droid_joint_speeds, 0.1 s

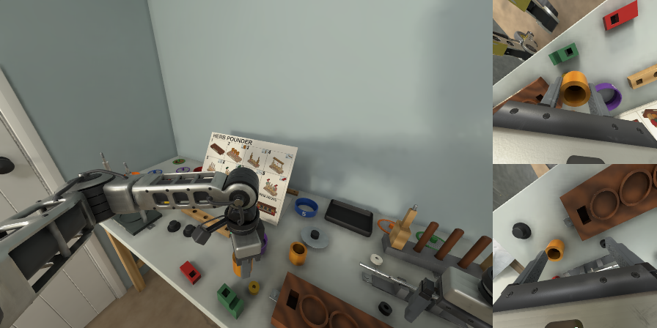R joints 49 72 -48 132 -98 99 -96, 320 -280 101, 0 0 -100, 50 87 0, 110. L joints 79 35 -81 116 -97 96 20, 368 96 98, 0 0 -100, 87 49 0, 46. Torso joints 372. Base. Camera 129 24 477, 87 23 -44, 26 -97 0

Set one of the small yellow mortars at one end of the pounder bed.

[0.00, 0.00, 0.00, 0.00, 0.00, 0.00, 0.00, 0.00, 0.02, -0.76, -0.07, -0.32, -0.05, 0.04, 0.43, 0.67, 0.000, 0.000, 0.000, 0.00]
